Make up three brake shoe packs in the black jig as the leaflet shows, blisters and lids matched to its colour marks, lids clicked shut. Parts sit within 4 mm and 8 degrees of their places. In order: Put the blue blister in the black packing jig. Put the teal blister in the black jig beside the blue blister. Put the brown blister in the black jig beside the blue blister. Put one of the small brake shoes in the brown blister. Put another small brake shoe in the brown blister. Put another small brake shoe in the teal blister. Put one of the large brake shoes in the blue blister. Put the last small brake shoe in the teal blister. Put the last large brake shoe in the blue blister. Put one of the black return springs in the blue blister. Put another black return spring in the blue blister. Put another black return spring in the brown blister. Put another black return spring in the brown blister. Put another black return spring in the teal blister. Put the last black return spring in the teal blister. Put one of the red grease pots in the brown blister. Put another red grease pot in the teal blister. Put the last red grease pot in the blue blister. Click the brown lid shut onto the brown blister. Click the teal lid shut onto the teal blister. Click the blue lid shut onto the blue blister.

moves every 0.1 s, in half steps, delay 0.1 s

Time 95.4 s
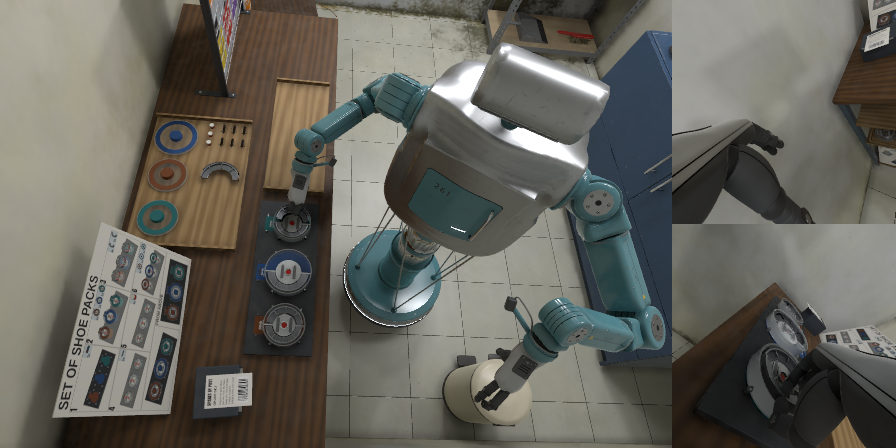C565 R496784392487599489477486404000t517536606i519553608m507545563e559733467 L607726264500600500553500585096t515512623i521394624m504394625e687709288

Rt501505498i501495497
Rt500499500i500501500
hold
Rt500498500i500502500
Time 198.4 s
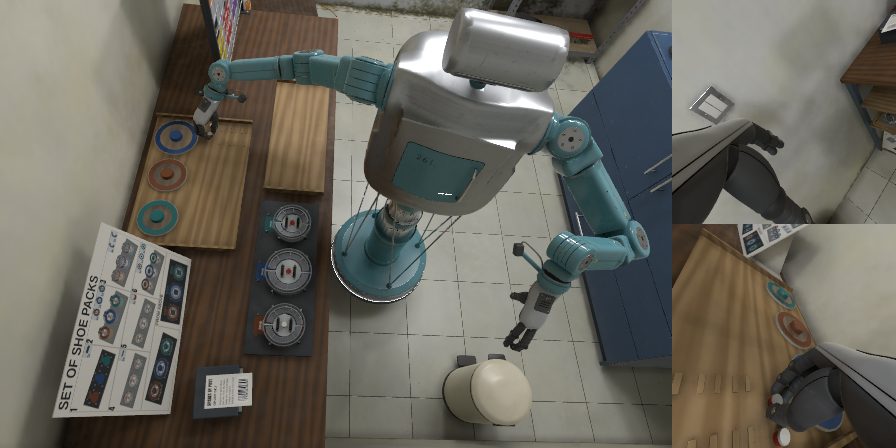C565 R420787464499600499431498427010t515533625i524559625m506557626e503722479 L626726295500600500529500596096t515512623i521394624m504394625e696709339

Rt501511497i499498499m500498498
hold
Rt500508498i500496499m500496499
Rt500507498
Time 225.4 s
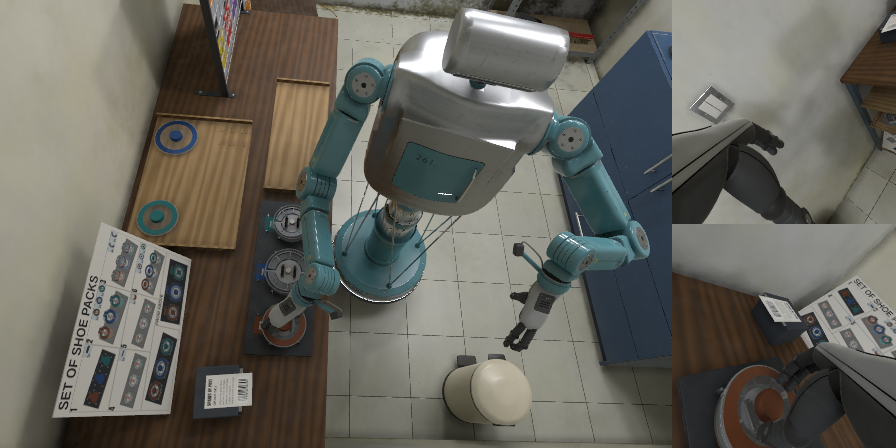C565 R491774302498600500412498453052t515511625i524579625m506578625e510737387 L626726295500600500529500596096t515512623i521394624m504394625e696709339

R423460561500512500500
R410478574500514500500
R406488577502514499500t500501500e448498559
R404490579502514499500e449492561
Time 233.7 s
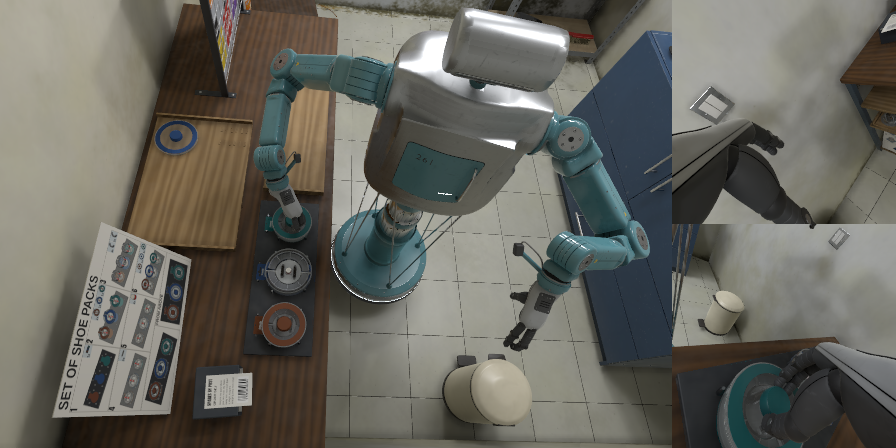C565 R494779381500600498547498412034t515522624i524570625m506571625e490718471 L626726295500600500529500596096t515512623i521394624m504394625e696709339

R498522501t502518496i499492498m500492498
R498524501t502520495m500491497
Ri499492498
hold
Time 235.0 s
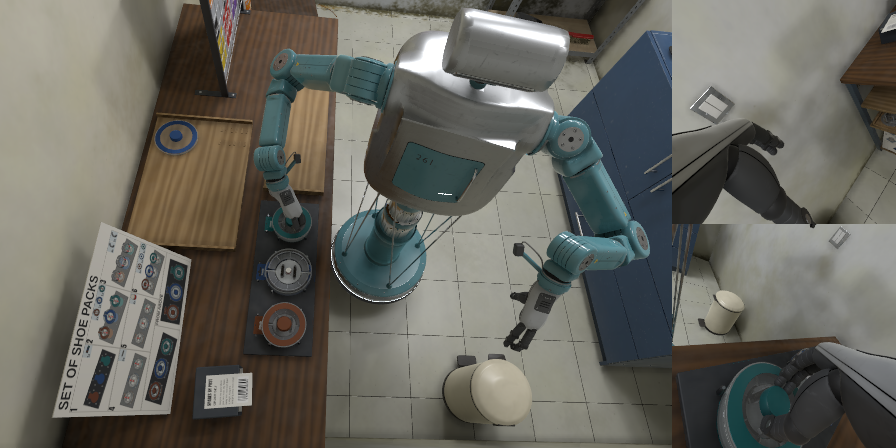C565 R494779381500600498547498412037t515520624i524572625m507572625e490718471 L626726295500600500529500596096t515512623i521394624m504394625e696709339

Rt500493500i500507500m500507500
Ri500505500m500505500
Rt500495500
R500498500
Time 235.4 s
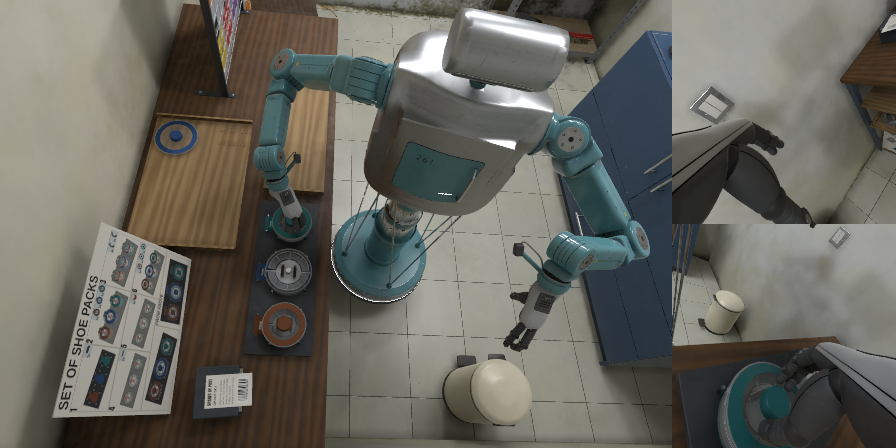C565 R494779381500600498547498412049t515514624i524578625m507579625e490718471 L626726295500600500529500596096t515512623i521394624m504394625e696709339

R500484500
R495466504t500500501i500501500m500501500
R476452519500512500500t500502500
R455446536499528498500
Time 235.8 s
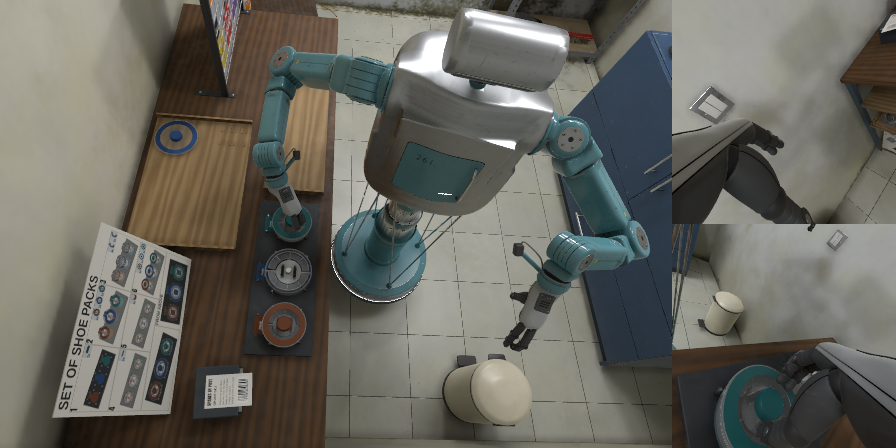C565 R493774382500600498546498411052t515512624i524579625m507579625e489717472 L626726295500600500529500596096t515512623i521394624m504394625e696709339

R432460556500542500500t500502500e558498551
R412480570500552500500e578520543
R404490576500558500500e579528532
R404492579502560499500e569532517
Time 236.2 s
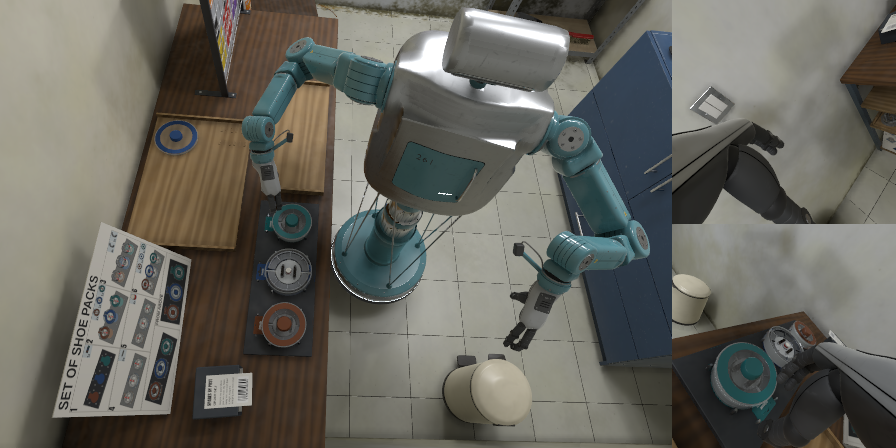C565 R477766394500600497515497401050t515514624i524579625m507580625e500717481 L626726295500600500529500596096t515512623i521394624m504394625e696709339

R404492579503560500500e550520511
R403494577501558502500e530506509
R403496577501556502500e517502505
R403500577500558500500
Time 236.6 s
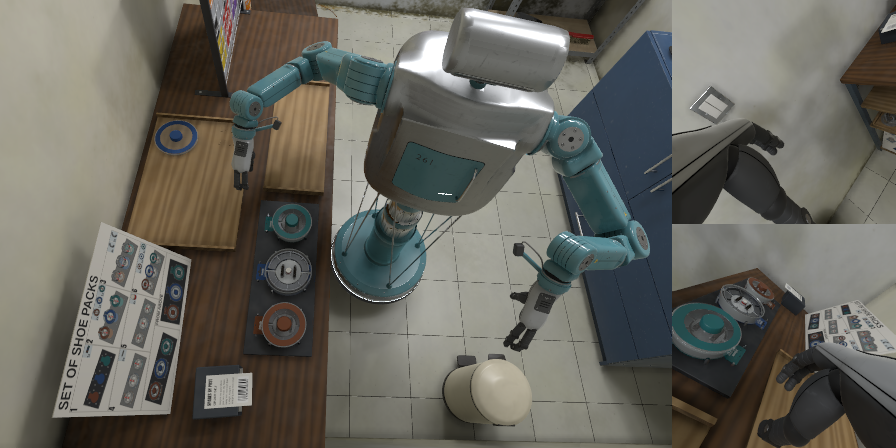C565 R456765410499600498472498404050t515514624i524579625m507580625e511720485 L626726295500600500529500596096t515512623i521394624m504394625e696709339

R403500577500558500500
R403502577501558502500
R402504575501558502500
R402508575501558502500
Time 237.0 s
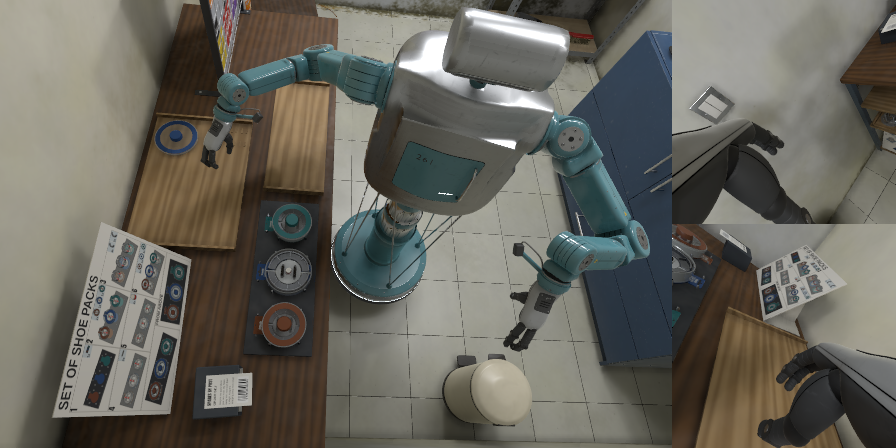C565 R435765427499600498435498424050t515514624i524579625m507580625e511721484 L626726295500600500529500596096t515512623i521394624m504394625e696709339

R404514576501558502500
R404518576501558502500
R405524573501558502500
R405530573501558502500
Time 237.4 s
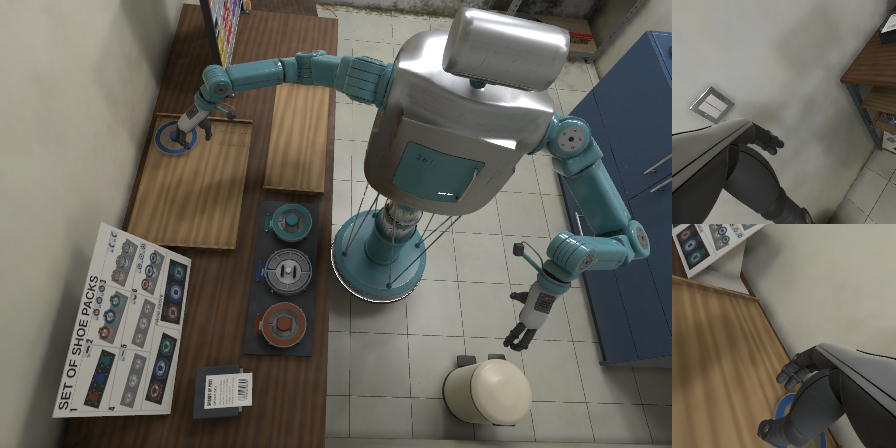C565 R415768443499600499409498458050t515514624i524579625m507580625e505723480 L626726295500600500529500596096t515512623i521394624m504394625e696709339

R408532570501556502500
R417532566503550500500
R438524547503538500500
R460514529501524502500
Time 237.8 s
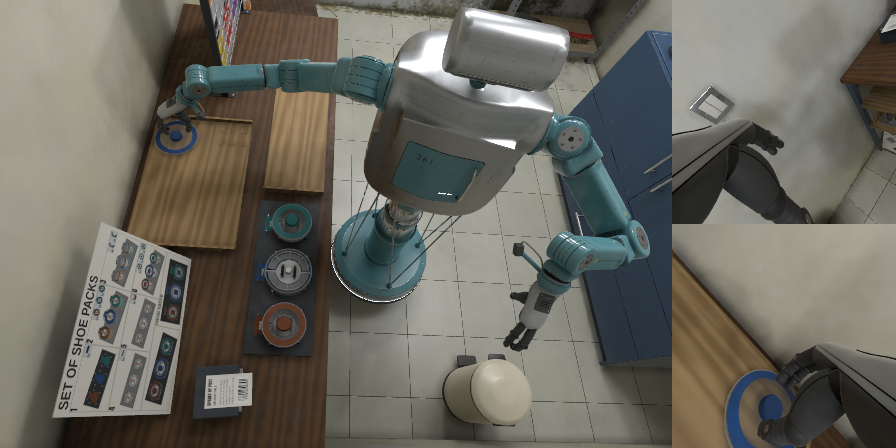C565 R396774457499600499400499495050t515514624i524579625m507580625e493722471 L626726295500600500529500596096t515512623i521394624m504394625e696709339

R480506516502512503500
hold
hold
R499502498500500500500
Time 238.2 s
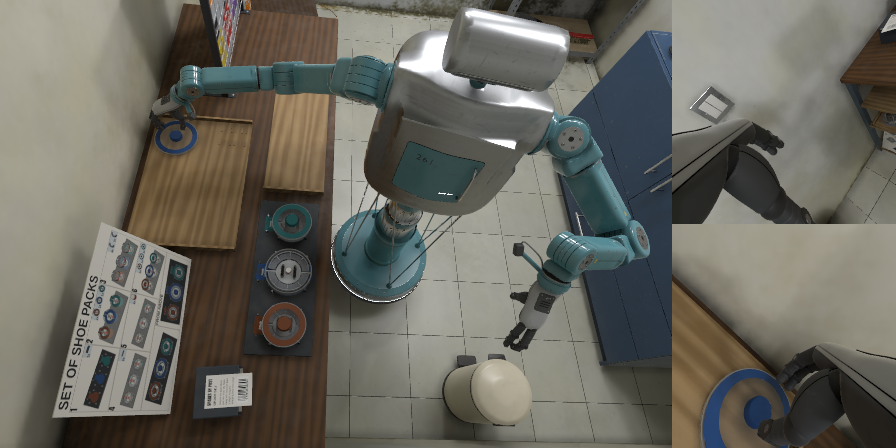C565 R392775460498600500400498503050t515514624i524579625m507580625e489721467 L626726295500600500529500596096t515512623i521394624m504394625e696709339

hold
hold
R500510500
R500522500
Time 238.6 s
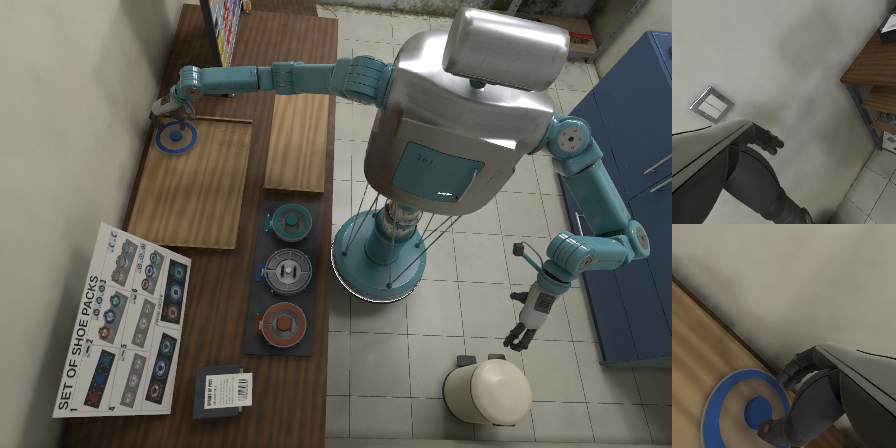C565 R392776460498600500400498503050t515514624i524579625m507580625e489721467 L626726295500600500529500596096t515512623i521394624m504394625e696709339

R500536500
R500542500
R500536500
R500526500
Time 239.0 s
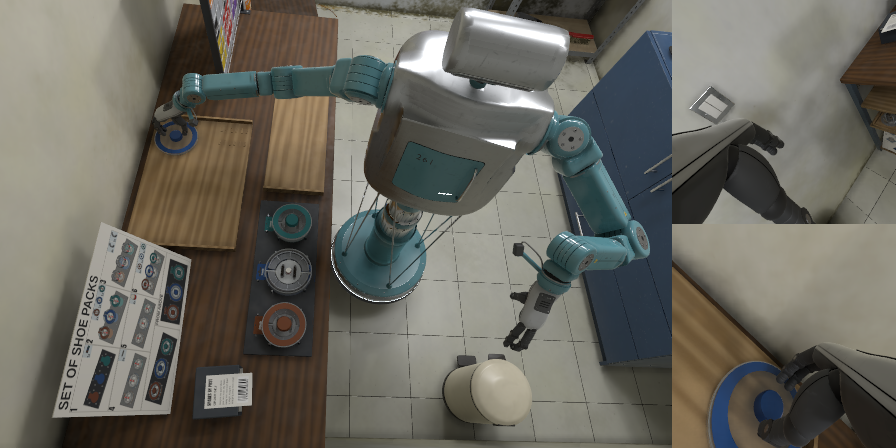C565 R392784460498600500400498503050t515514624i524579625m507580625e488723464 L626726295500600500529500596096t515512623i521394624m504394625e696709339

R500514500
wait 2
Rt500503500i500497500m500497500
Rt500505500i500495500m500495500
hold
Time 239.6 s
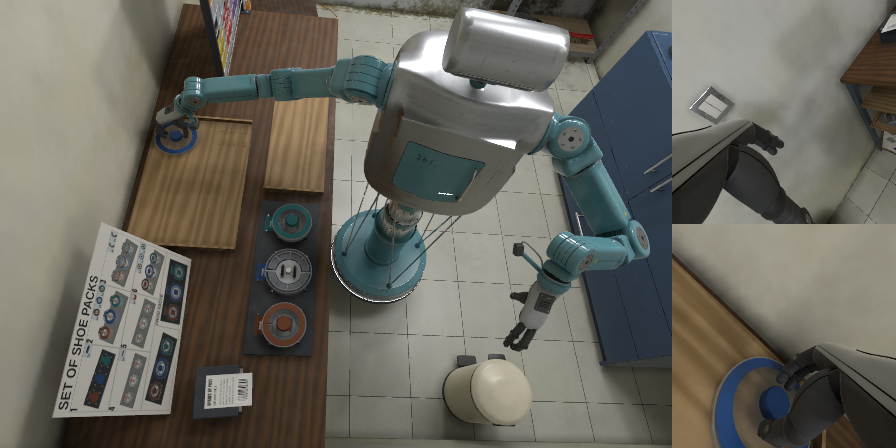C565 R392786460498600500400498503049t515515624i524579625m507579625e488724463 L626726295500600500529500596096t515512623i521394624m504394625e696709339

Rt500504500i500495500m500495500
Rt500504500i500495500m500495500
Rt500504500m500495500
Rt500504500i500496500m500495500
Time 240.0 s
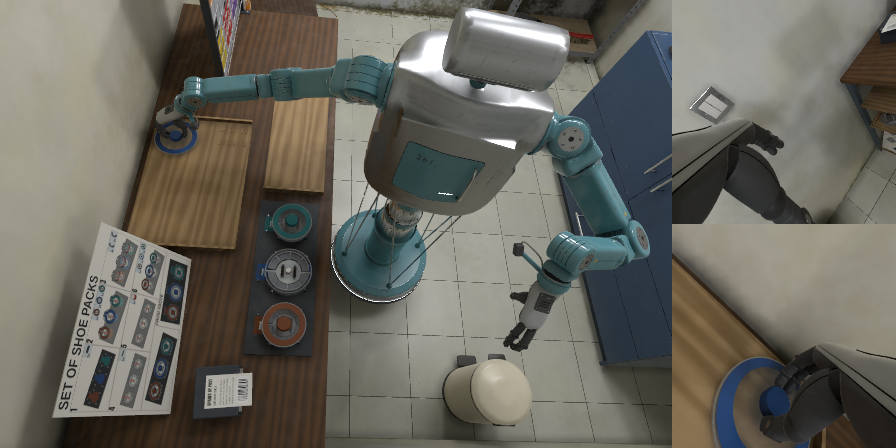C565 R392786460498600500400498503038t515519624i524572625m507573625e488724463 L626726295500600500529500596096t515512623i521394624m504394625e696709339

Ri499499500m500499500
Rt500511498i499496499m499496498
Rt501519495i499493498m499493497
Rt501520495i499491498m499491497
Rt501520495i499490498m500490497
Rt501513497i499492499m500492498
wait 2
R500484500
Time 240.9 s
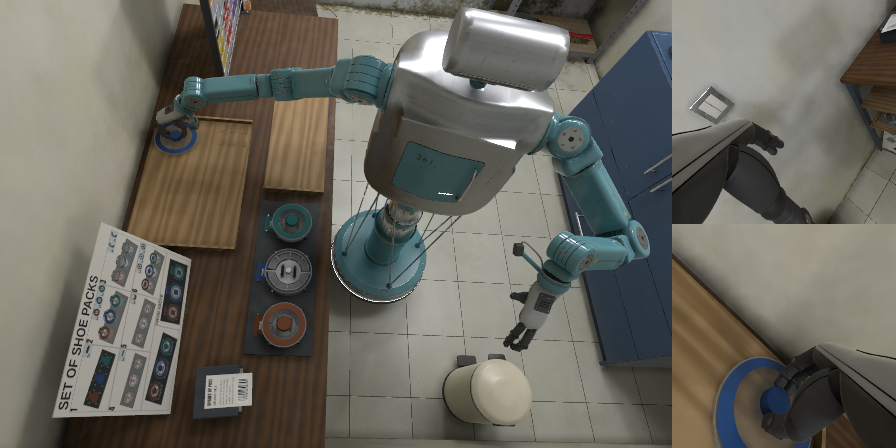C565 R392786460498600500400498503033t515522624i524570625m506571625e488724463 L626726295500600500529500596096t515512623i521394624m504394625e696709339

R502464499
R502434493
R506416482
R522430447500494500500t501515497
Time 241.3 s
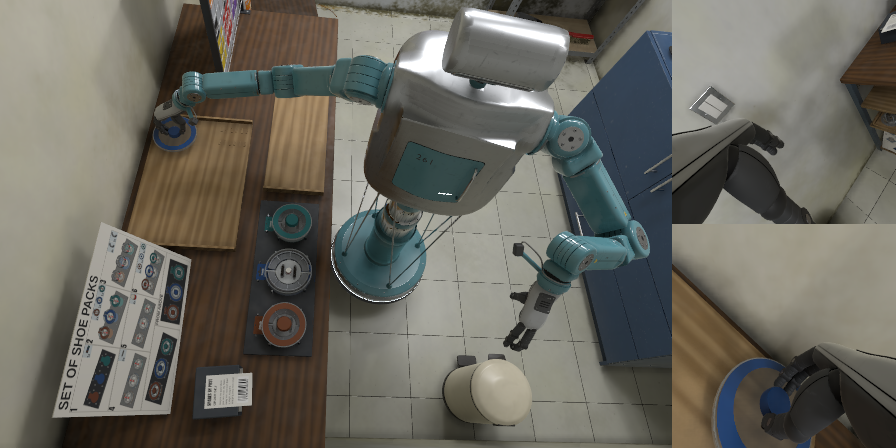C565 R392778459498600500400498503033t515522624i524570625m506570625e489722466 L626726295500600500529500596096t515512623i521394624m504394625e696709339

R539460413500490500500t501517496i499492498m500492498
R546480397500488500500t501519495i499491497m500491497
R548488390499488498500t501520495m500490497
R550492389499488498500i499491498e507516492
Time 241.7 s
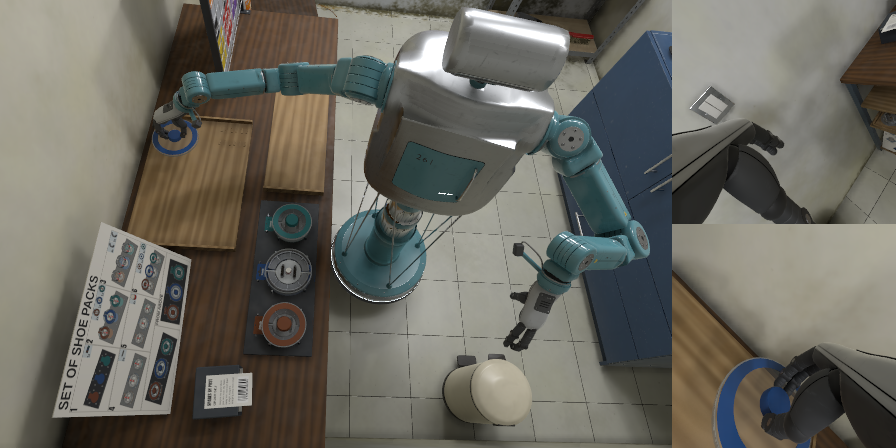C565 R400767444497600500400497497033t515522624i524570625m506570625e493724469 L626726295500600500529500596096t515512623i521394624m504394625e696709339

R551494391499490498500e501512489
R555494395499490498500
R558494396499488498500
R562496398499488498500
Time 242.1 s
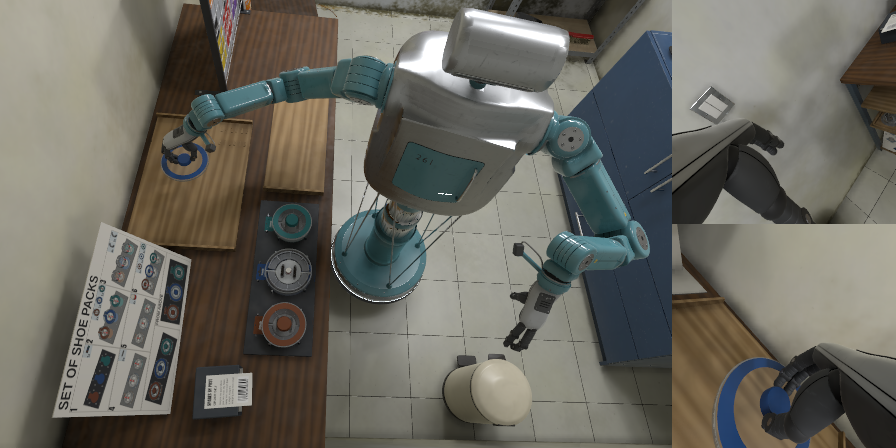C565 R411765421498600500401498489033t515522624i524570625m506570625e495728466 L626726295500600500529500596096t515512623i521394624m504394625e696709339

R565496398499488498500
R568498403500488500500
R571500406500488500500
R575500408499488498500
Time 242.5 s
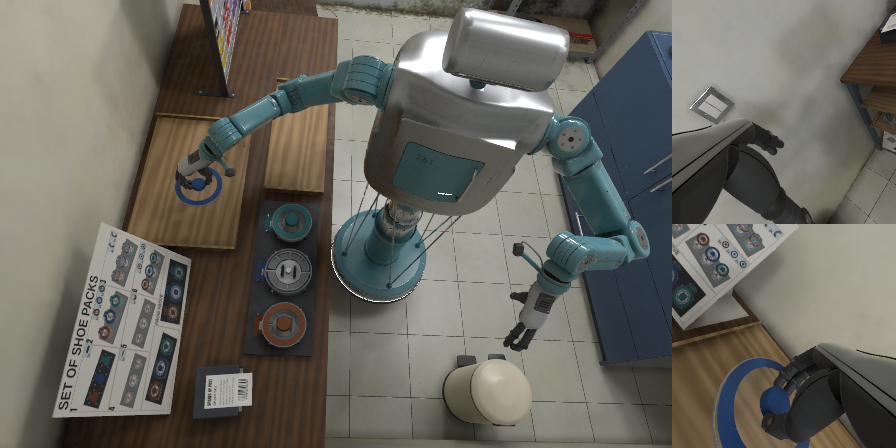C565 R425765399498600500402498481033t515522624i524570625m506570625e495732461 L626726295500600500529500596096t515512623i521394624m504394625e696709339

R578500408499488498500e491514463
R580502411500488497500e492514461
R583504414500490497500e495518455
R586504419499490498500
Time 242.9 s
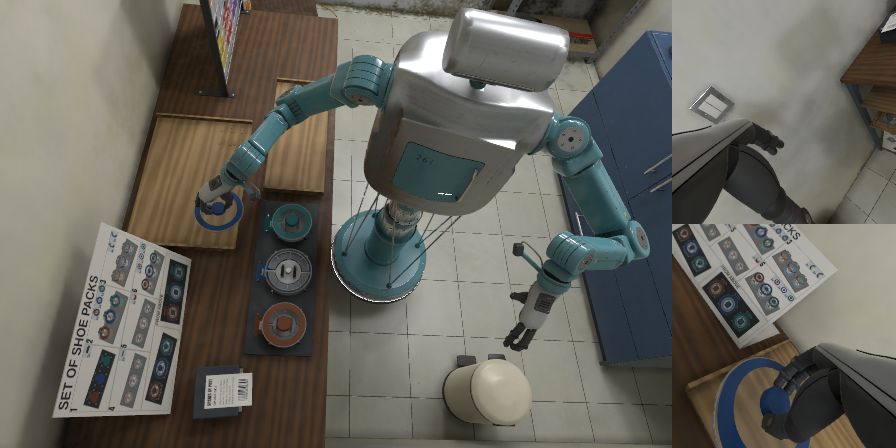C565 R442765379498600500404498472033t515522624i524570625m506570625e494735453 L626726295500600500529500596096t515512623i521394624m504394625e696709339

R588506420500488500500
R592508422500488500500
R594508426499488498500
R595510430499488498500
